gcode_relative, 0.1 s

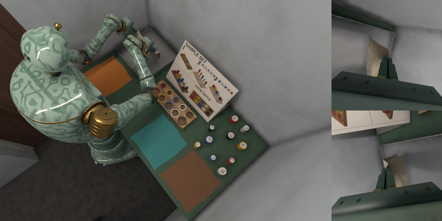R 571 9 178, 64 -7 -77, -76 7 -64, 2. L 587 200 180, 64 -4 -77, 76 -8 64, 2. Base. Camera 91 -579 1164, 24 24 -94, 70 -71 -1

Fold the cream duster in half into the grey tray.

T1 G91 G1 X4.6 Y-0.3 Z-0.6 A0.0 B0.0 C0.0 S3.1
T2 G91 G1 X5.0 Y0.1 Z0.7 A0.0 B-0.3 C-0.5 S0.9
